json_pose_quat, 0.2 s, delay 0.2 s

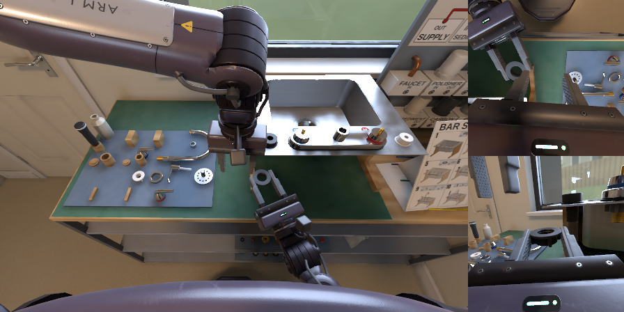R 404 -75 176, 90 39 19, 39 -92 0, 46. L 389 -8 255, -3 0 -100, 9 100 0, 54. Base. Head 0 53. Camera 127 -2 646, 60 0 -80, 0 -100 0
{"right": {"position": [0.404, -0.075, 0.176], "rotation": [0.154, -0.624, -0.128, -0.755], "gripper": 0.046}, "left": {"position": [0.389, -0.008, 0.255], "rotation": [0.016, -0.046, -0.999, 0.001], "gripper": 0.054}, "base": [0.000, 0.000, 0.000], "head": [0.001, 0.925]}

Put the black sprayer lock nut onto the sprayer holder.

{"right": {"position": [0.419, -0.110, 0.173], "rotation": [0.074, -0.635, -0.062, -0.767], "gripper": 0.036}, "left": {"position": [0.403, -0.020, 0.259], "rotation": [0.029, 0.103, -0.994, 0.004]}}
